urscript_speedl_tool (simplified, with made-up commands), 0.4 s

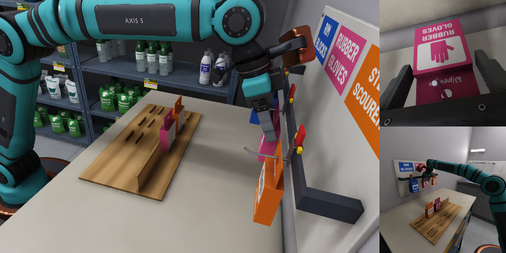R 191 258 418, 44 89 -13, 29 0 96, 84. Camera 481, 4 55 83, 100 -6 0

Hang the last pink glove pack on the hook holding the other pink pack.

speedl(in_tool([0.056, 0.000, -0.035, 0.00, 0.00, 0.00]), a=5)
rq_move(61)
